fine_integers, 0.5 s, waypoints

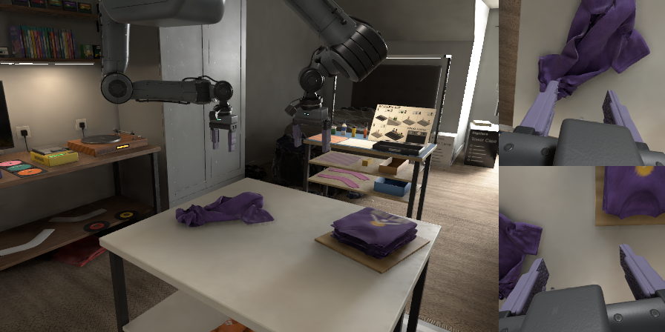R 332 -281 323, 13 -2 -99, -9 -100 0, 94. L 304 68 267, 0 0 -100, 12 -99 0, 60. Base. Camera -669 -774 577, 77 57 -29, 60 -80 1
33235,-28054,32253,31212,-1409,2109,9400,30395,6813,26691,-31348,-1836,-18,5987,0,0,0

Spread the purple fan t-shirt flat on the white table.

33214,-28029,32279,31218,-1409,2103,9400,34086,5018,27293,-30937,5419,-34,5987,55,0,0
